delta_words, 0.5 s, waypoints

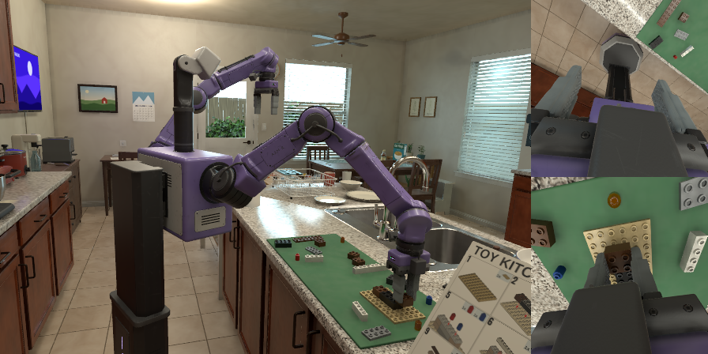R 376 458 867, 0 100 0, -95 0 -31, 30. L 0 -3 1517, 0 100 0, 66 0 -75, 94. Base. Camera 523, 1 18 98, 100 -3 0

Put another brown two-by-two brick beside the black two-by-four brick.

R down 14 away 2 tipaway 0 close 10 L right 0
